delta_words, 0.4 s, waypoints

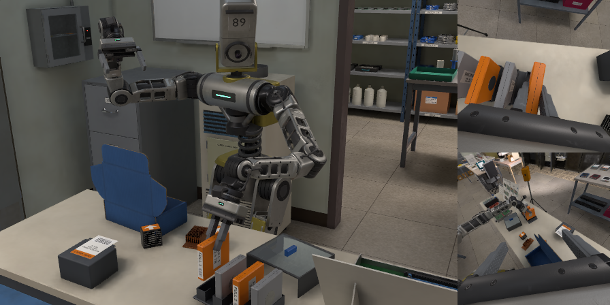R -335 261 1613, 38 56 -74, -89 -1 -46, 110. L -50 650 1158, -34 85 -40, -77 -1 63, 21. Base. Camera 791, 0 32 95, 100 1 0

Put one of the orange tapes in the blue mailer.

R right 0 L left 21 up 65 away 144 tipaway 14 cw 6 tipleft 7 close 8 B500500500
